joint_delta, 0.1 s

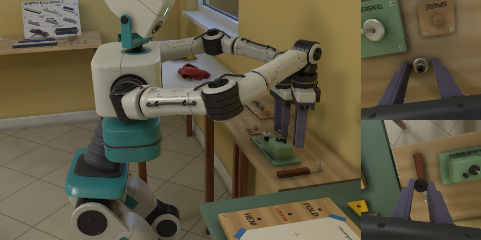R joints 106 43 -91 79 -81 102 -133, 526 -282 113, -1 0 -100, 18 98 0, 25. L joints 101 1 -107 52 109 -84 57, 566 13 14, 0 0 -100, -14 99 0, 46. Torso joints 219. Base. Camera 127 -1373 648, 5 92 -38, 100 -7 -3

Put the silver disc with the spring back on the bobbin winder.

R500500500500500500500475 L500500500500500500500477 B500500500
